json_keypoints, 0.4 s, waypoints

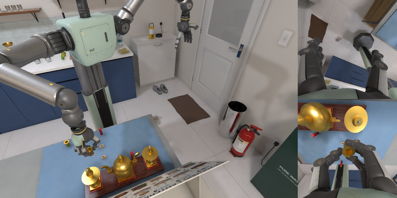R 517 -391 252, -1 1 -100, -33 -94 0, 26, tips 0 -20 144, 23 3 145, 0 24 147, -23 1 145. L 456 471 517, 0 0 -100, 0 -100 0, 126, tips 0 76 145, 23 -74 147, 0 -74 147, -23 -74 147. Base. Camera 1035 -498 906, -54 56 -63, 74 68 -3
{"right": {"points": [518.0, -391.7, 372.5, 525.0, -369.3, 252.6, 509.6, -412.5, 252.4], "thumb": [0.0, -19.7, 144.0], "index": [23.0, 3.4, 144.8], "middle": [0.0, 23.9, 146.7], "ring": [-23.0, 1.0, 145.3]}, "left": {"points": [455.8, 471.3, 637.0, 455.5, 398.1, 517.1, 455.5, 544.2, 516.9], "thumb": [0.0, 75.7, 144.9], "index": [23.0, -74.1, 146.5], "middle": [0.0, -74.1, 146.5], "ring": [-23.0, -74.1, 146.5]}, "base": [0.0, 0.0, 0.000]}

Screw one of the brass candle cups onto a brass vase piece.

{"right": {"points": [561.8, -445.9, 412.6, 561.2, -429.9, 292.7, 562.2, -460.8, 292.6], "thumb": [0.0, -12.0, 140.9], "index": [23.0, 3.2, 144.9], "middle": [0.0, 12.4, 143.7], "ring": [-23.0, 0.6, 145.4]}, "left": {"points": [455.5, 471.1, 637.1, 455.3, 398.0, 517.2, 455.3, 544.1, 517.1]}}
